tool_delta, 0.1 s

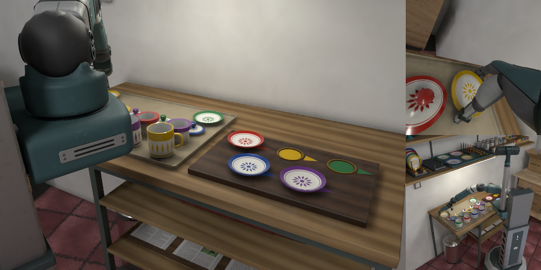R -396 465 1327, 5 100 5, -27 -3 96, 96, tips 16 -14 122, 22 109 123, 4 105 123. Base. Camera 484, 0 44 90, 100 0 0

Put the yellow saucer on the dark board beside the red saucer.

R500500501500500500495t501510503i500500500m500494501 B500500500
